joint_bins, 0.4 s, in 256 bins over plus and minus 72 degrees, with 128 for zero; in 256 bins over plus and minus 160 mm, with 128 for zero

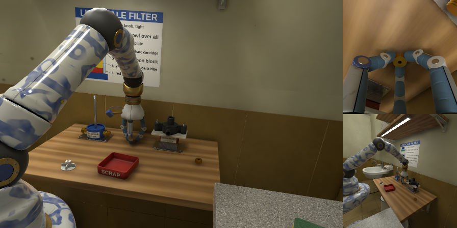R joints 38 43 26 85 -21 57 -1, 553 -189 15, -1 0 -100, 99 -10 -1, 18, tips 0 -17 146, 15 9 146, -15 9 146. Torso joints 454. Base. Camera -298 -274 414, 95 -7 -32, -5 -100 7

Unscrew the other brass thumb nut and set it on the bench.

128 128 128 128 128 128 128 36 128 113 135 145 138 138 111 139 139 128 128 128 128
